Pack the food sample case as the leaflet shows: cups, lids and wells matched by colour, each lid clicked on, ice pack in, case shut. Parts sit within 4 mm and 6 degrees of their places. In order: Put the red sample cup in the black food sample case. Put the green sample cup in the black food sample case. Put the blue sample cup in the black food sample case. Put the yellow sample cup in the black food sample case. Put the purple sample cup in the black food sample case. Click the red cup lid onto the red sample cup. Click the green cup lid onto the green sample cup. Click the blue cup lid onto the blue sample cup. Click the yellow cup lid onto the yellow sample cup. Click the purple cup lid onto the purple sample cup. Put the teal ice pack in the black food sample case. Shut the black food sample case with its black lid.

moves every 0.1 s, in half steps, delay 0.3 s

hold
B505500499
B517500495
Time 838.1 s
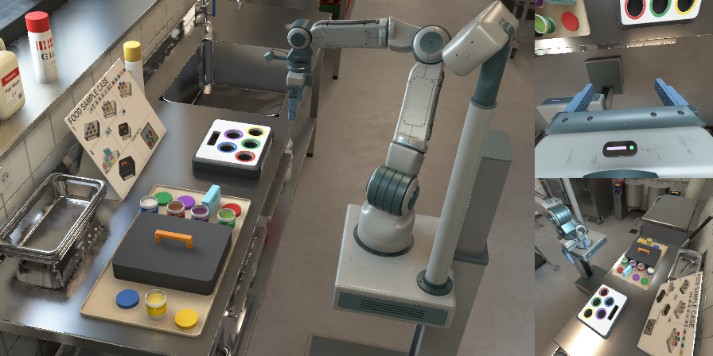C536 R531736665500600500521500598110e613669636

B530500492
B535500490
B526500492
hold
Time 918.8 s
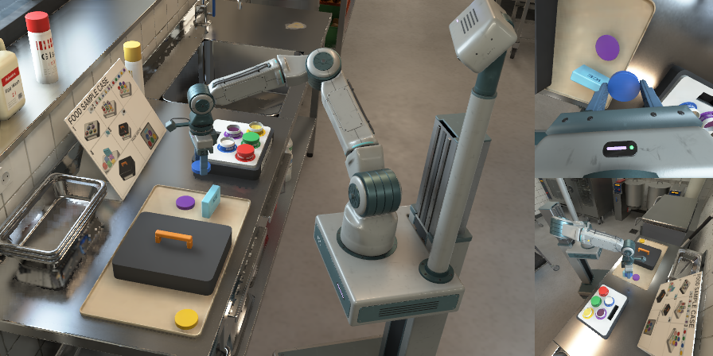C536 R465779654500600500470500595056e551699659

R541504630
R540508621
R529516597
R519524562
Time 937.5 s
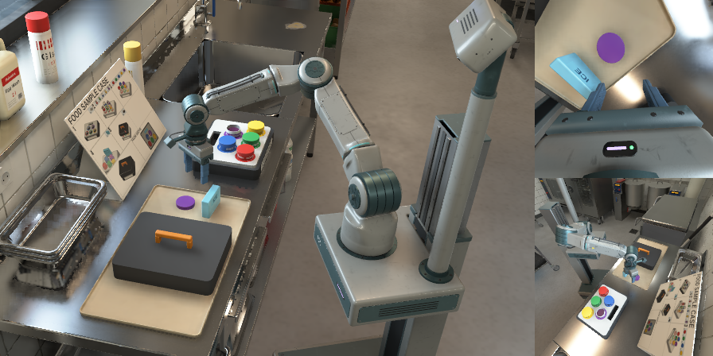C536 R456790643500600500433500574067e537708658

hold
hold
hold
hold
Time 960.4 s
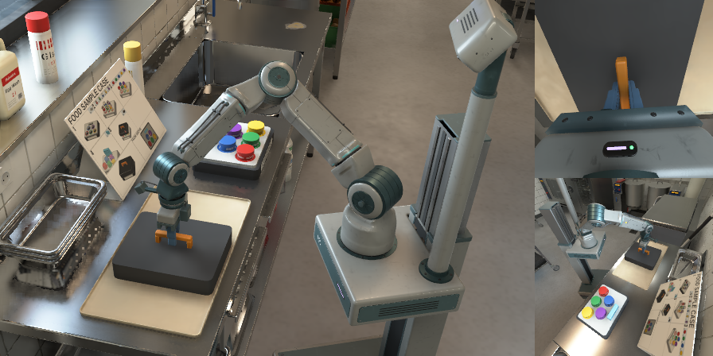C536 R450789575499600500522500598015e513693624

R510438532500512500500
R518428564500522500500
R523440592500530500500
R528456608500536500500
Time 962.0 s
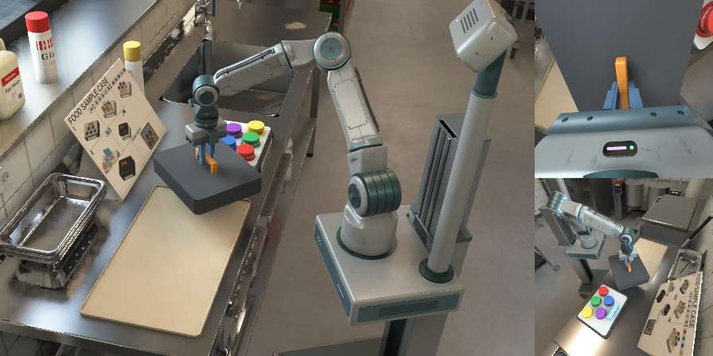C536 R469767644500600500587500550016e552678642

R530482615503540500500
R528482617502538501500
R528482617502538501500
R528484617500538500500
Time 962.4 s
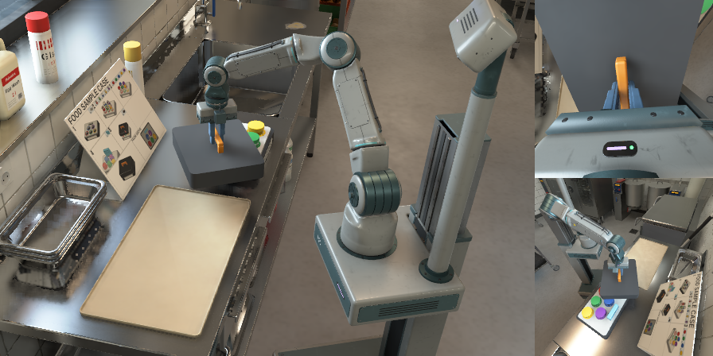C536 R475764668500600500597500524016e557680646

R530486615500540500500
R530492615500538500500e502544538
R525518601500534500500e499550538
R519556575500524500500e498554540
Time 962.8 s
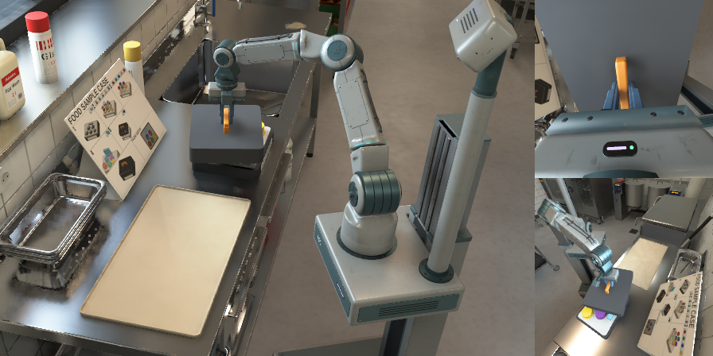C536 R481761691500600500600500497016e558685651

R510576542502514501500e504550537
R504566517e507542532
R500542503
R500516497500500500500
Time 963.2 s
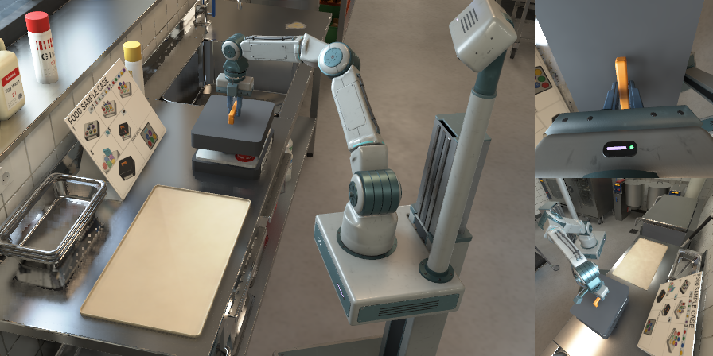C536 R486770707500600500598500479016e559696659

hold
R500496497
hold
hold
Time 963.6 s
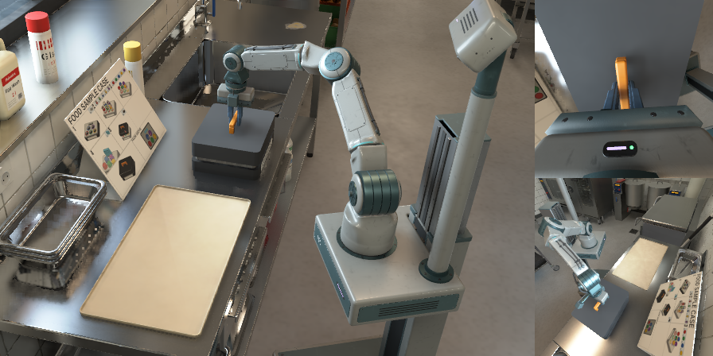C536 R486776707500600500598500478016e559699662

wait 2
R500500500
R500504500
R501508498
R501510498
R503510500
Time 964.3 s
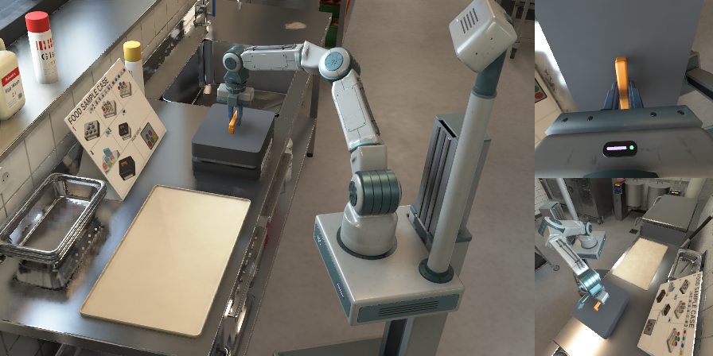C536 R486776707500600500598500478016e559699662

R500512500
R500512500
R500510500
R501510498
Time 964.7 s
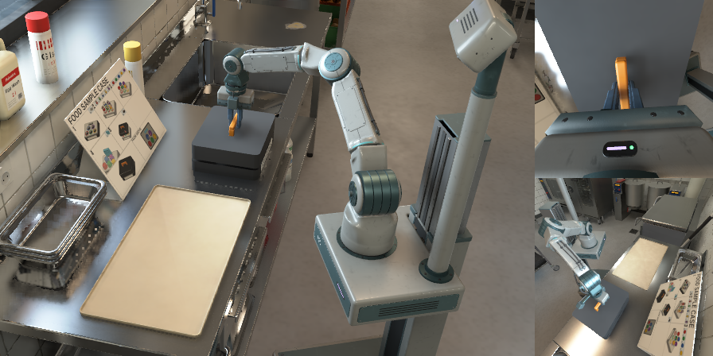C536 R486779707500600500598500478016e560700662

R501510498
R500498500500500500500
hold
hold
R501498498
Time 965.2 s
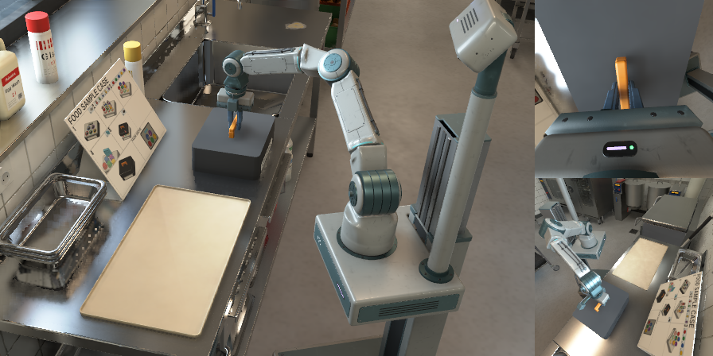C536 R486780707500600501598500478016e559700663

hold
hold
R501500498499500502540
R501500498499500502540
R500500500500500500540
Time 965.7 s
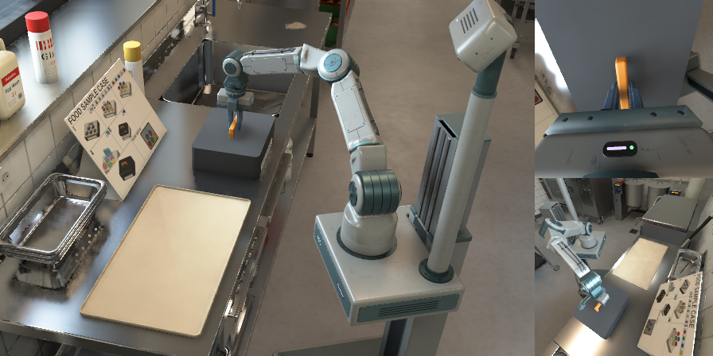C536 R486780707501600501598500478016e559700662

R498500499500500500540
R498500499500500500540
hold
R502494501
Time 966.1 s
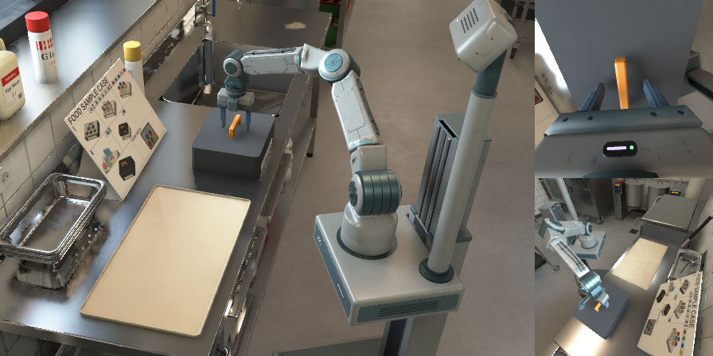C536 R486780707500600501598500478085e559700663

R500476500
R503450500
R510422500
R525406505
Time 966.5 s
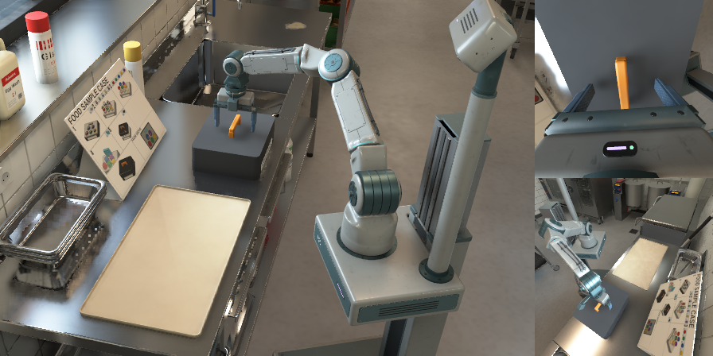C536 R486779707500600500598500478110e559700663

R551414511
R578430518
R596446522
R599454522
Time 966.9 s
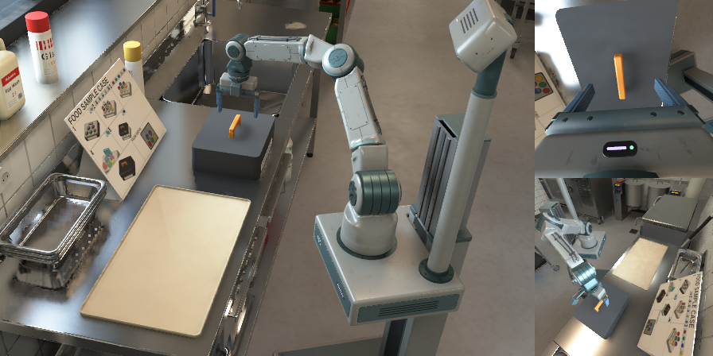C536 R491762708500600501598500478110e563693659

R594458521
R587462520
R567470516
R544482510
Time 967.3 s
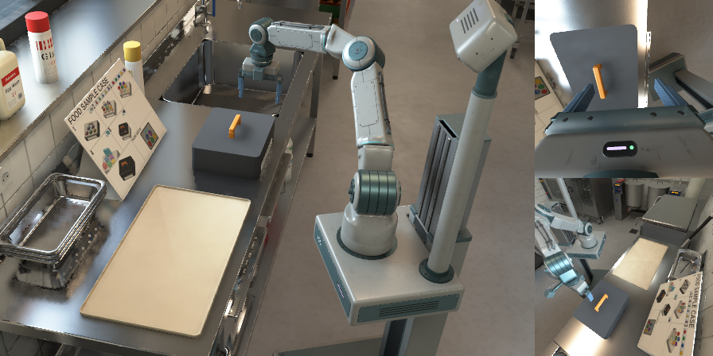C536 R508753712500600501598501478110e574687656

R519492505
hold
hold
R500500500
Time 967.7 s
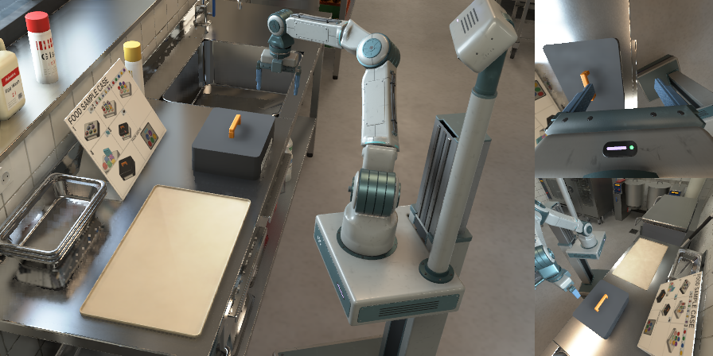C536 R520748715500600500598500478110e584684653

hold
hold
hold
hold
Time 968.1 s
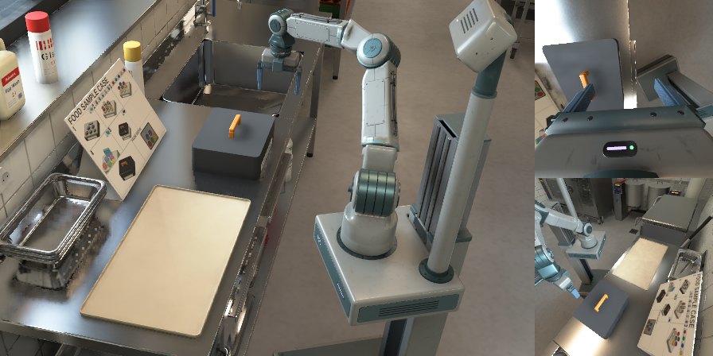C536 R520747715500600500598500478110e584684653

hold
hold
hold
hold
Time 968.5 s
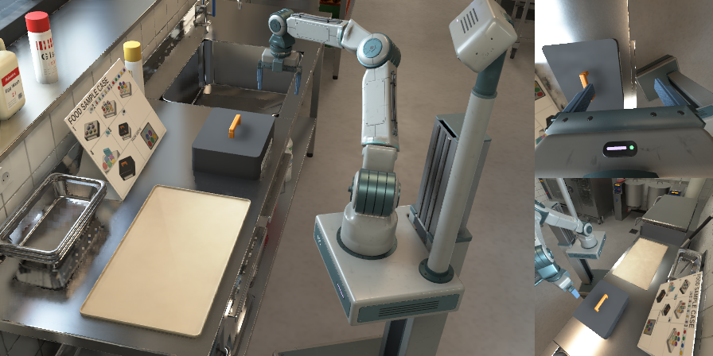C536 R520747715500600500598500478110e584684653

hold
hold
hold
hold
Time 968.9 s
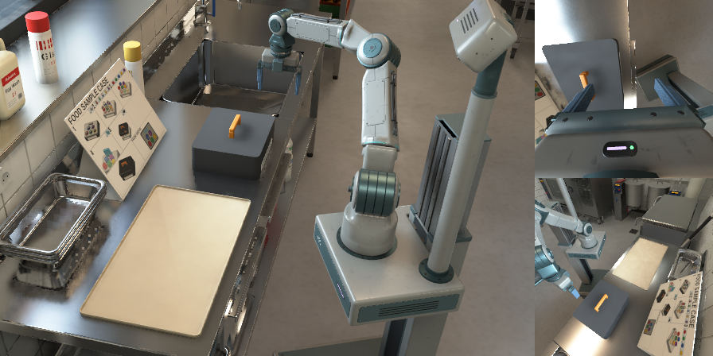C536 R520747715500600500598500478110e584684653

done
